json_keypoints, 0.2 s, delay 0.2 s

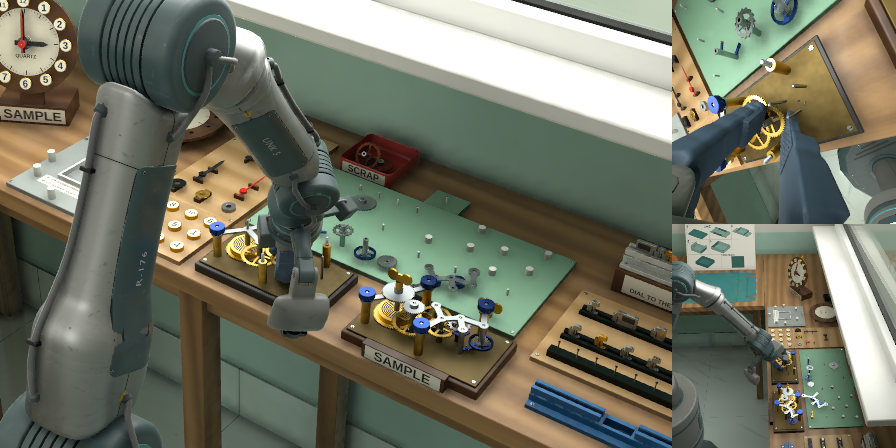R 538 -26 19, 41 22 -89, -78 -42 -46, 25. Base. Camera -617 -438 934, 79 24 -56, 32 -95 5
{"arm": {"points": [488.5, -52.0, 125.4, 555.2, -16.8, 29.4, 520.3, -35.4, 8.8]}, "base": [0.0, 0.0, 0.000]}

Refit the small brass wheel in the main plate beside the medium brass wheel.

{"arm": {"points": [481.8, -54.7, 126.5, 551.9, -19.3, 32.2, 509.7, -37.9, 8.1]}, "base": [0.0, -0.2, 0.000]}
